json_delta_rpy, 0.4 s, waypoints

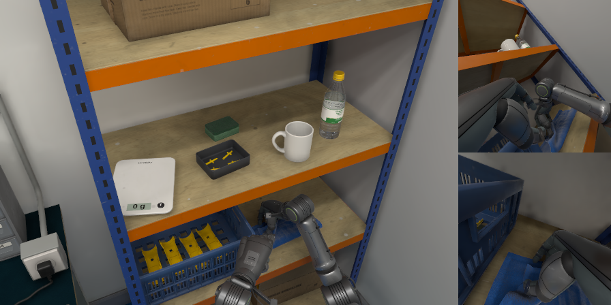R 832 -286 547, 8 25 -96, 98 -19 3, 25, tips 18 26 148, 18 85 149, 8 52 88, -11 48 78, -25 47 71. L 624 -178 713, 46 -54 -70, -45 54 -71, 25, tips 18 -26 148, 18 -86 149, 7 -52 89, -12 -48 79, -25 -46 70. Camera -6 252 1682, 71 -34 -62, -45 -89 -2

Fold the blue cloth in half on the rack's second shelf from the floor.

{"right": {"position": {"x": -4.1, "y": 0.2, "z": -2.2}, "rotation": {"roll": 0.2, "pitch": 1.2, "yaw": -1.8}, "grip": 0.15, "thumb": {"thumb_x": 0.2, "thumb_y": 5.9, "thumb_z": 0.6}, "index": {"index_x": 0.1, "index_y": -7.1, "index_z": 0.1}, "middle": {"middle_x": 0.0, "middle_y": 0.1, "middle_z": -0.6}, "ring": {"ring_x": 0.0, "ring_y": 0.0, "ring_z": -0.4}, "little": {"little_x": 0.2, "little_y": 0.0, "little_z": 0.1}}, "left": {"position": {"x": 0.5, "y": -0.6, "z": 0.0}, "thumb": {"thumb_x": 0.1, "thumb_y": 0.8, "thumb_z": 0.0}, "index": {"index_x": -0.5, "index_y": -0.2, "index_z": 0.4}, "middle": {"middle_x": -0.1, "middle_y": -0.2, "middle_z": 0.2}, "ring": {"ring_x": 0.0, "ring_y": 0.0, "ring_z": -0.1}, "little": {"little_x": 0.4, "little_y": 0.0, "little_z": 0.2}}}
